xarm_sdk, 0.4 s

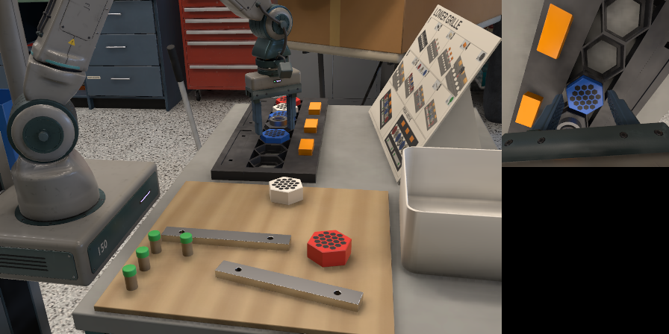R 426 288 880, 1 0 -100, -85 -53 -1, 65. Camera 624 -801 1276, -21 89 -41, 98 21 -5
arm.set_servo_cartesian([425.9, 288.5, 880.2, -179.5, 0.0, -57.9])
arm.set_gripper_position(502)

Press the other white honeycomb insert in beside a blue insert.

arm.set_servo_cartesian([444.1, 216.0, 905.6, -179.4, -0.1, -62.4])
arm.set_gripper_position(525)
